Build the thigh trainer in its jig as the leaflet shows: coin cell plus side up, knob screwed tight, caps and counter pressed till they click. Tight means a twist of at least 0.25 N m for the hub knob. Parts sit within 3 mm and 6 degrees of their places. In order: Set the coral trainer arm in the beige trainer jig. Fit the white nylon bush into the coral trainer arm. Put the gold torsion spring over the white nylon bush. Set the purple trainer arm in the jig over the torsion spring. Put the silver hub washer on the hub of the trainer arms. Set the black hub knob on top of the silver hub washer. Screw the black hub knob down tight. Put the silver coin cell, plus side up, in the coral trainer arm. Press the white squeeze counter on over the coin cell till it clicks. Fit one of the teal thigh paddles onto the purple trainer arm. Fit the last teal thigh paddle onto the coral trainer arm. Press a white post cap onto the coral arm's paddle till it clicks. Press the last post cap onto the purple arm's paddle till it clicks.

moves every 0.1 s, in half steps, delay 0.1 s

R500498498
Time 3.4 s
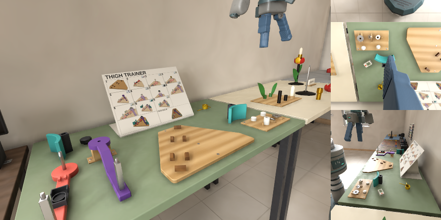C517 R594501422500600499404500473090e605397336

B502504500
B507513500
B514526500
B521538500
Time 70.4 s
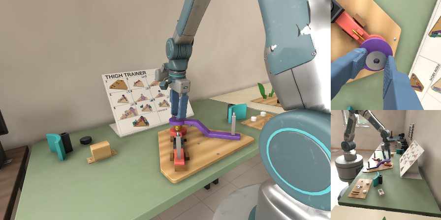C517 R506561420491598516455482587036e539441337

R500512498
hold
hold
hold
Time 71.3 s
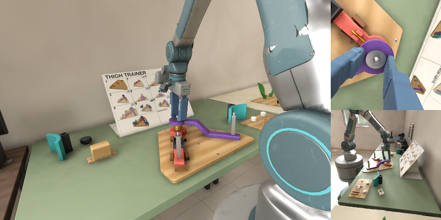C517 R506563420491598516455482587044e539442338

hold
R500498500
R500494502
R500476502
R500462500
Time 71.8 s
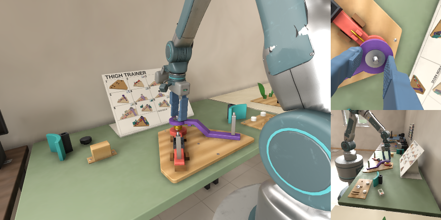C517 R506562420491598516455482587044e538442338

R500468498
hold
hold
hold
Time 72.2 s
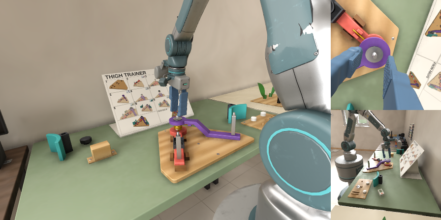C517 R506558420491598516455482587044e539441336

R485488491502488498500
R465478481505472497515
R435478467509448496500
R410486460509428494500
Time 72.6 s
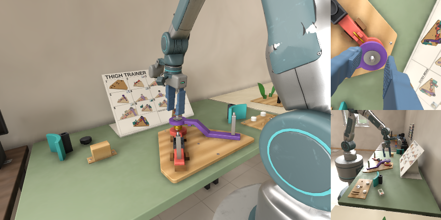C517 R501555418491598517443481580052e539440334

R394492457510414492500
R388494460508410489500
R387496463506408489500
R386498467506408489500
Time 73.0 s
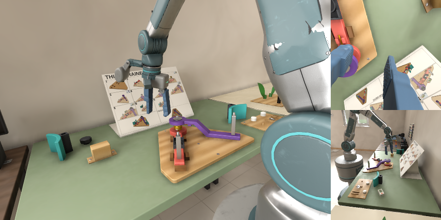C517 R479554409487598517406483530059e533440331

R387500472504408489500
R387502476505408487500
R385504483503406486500
R384506487501408486500
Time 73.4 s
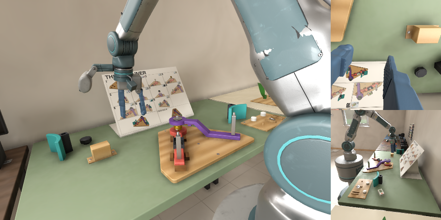C517 R455555404488599512407493464059e522445335

R383508493498410487500
R384512498498410487500
R387518504498412487500
R392528509498418487500
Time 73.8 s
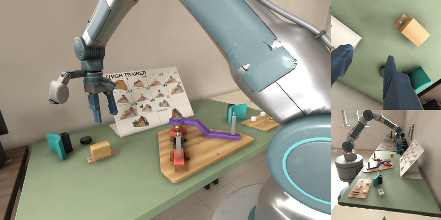C517 R430557403493600504449500414059e505456342

R406544512496430489500
R426558512495446493500
R460558508498470498500
R487548502
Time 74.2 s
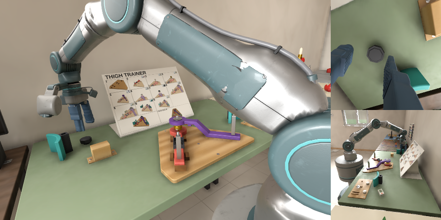C517 R412568405501600499493499400059e487475350

R502526498
hold
hold
R502496500500500500500
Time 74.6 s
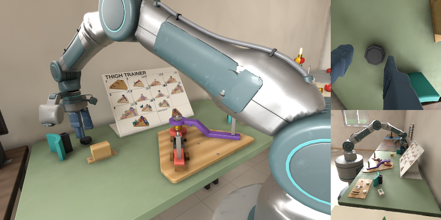C517 R411573405500600500494500400059e484479351

hold
hold
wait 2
R504496499
hold
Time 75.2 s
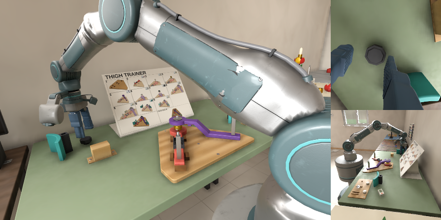C517 R411573406500600500494500400059e484479352

hold
R502496498
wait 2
R501518496500502500492
R499540496500504500500
R499546496500504500500
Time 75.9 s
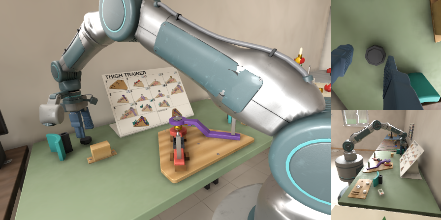C517 R411574405500600500494500400058e484480352

R500534498
R504516501
R504504503
R504498503
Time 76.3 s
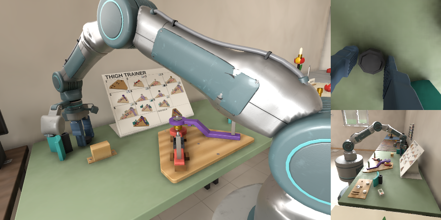C517 R411582405500600500492500400051e482483353

hold
R502498498500500500460
R502496498500500500460
R502496498500500500460
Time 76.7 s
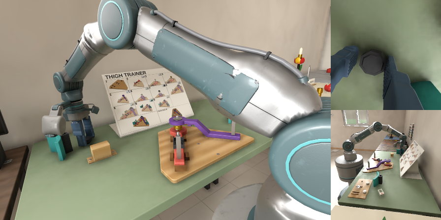C517 R411582406500600500492500400049e482483353

R502496498500500502490
R502496498500500502490
R502496498500500500490
hold
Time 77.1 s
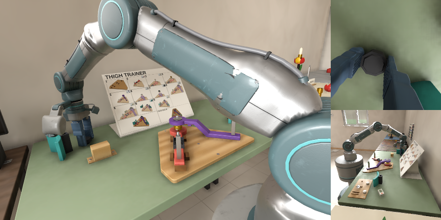C517 R411582406500600499492499400041e483483353

hold
hold
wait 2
R504466499
R508434500502498500500
